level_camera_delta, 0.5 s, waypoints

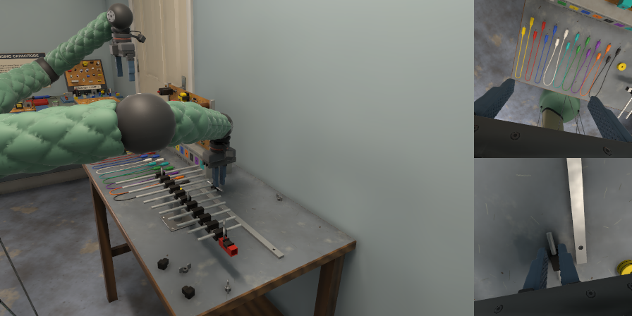R -48 535 1087, 0 100 0, -80 0 -60, 17. L -417 209 1317, 0 100 0, 61 0 -79, 110. Camera 577, 1 38 93, 100 -3 0

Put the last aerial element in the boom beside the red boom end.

R502521499501500499483 L501500500500500500500
